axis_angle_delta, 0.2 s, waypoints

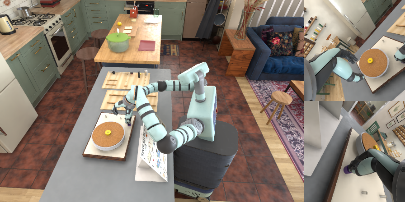R 539 185 70, 2 -1 -100, 14 99 -1, 0, tips 12 36 104, 19 41 105, 5 41 105. L 502 332 322, 0 -1 -100, -98 -20 0, 43, tips 12 -12 104, 20 -67 105, 6 -67 105. Base. Camera 111 970 1089, 23 -70 -68, -95 -32 1

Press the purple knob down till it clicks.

right position: 0.3 -0.6 1.2; rotation: -0.04 0.05 -1.00 2.5; thumb: 0.2 0.9 -0.3; index: -0.1 -0.4 -0.2; middle: 0.0 -0.4 -0.2
left position: 0.3 0.2 -0.1; rotation: -0.81 0.59 -0.04 0.1; gripper: 4.3; thumb: 0.0 0.0 0.0; index: 0.0 0.0 0.0; middle: 0.0 0.0 0.0
base: 0.0 0.0 0.0
